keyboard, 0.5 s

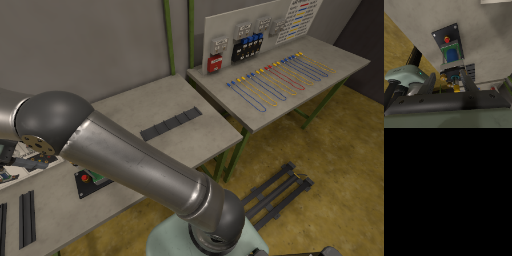R -445 447 252, 51 85 17, -31 0 95, 60. Base. Camera 678, 0 78 63, 100 0 0

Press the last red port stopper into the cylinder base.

> a24 r44 s14 k5 j15
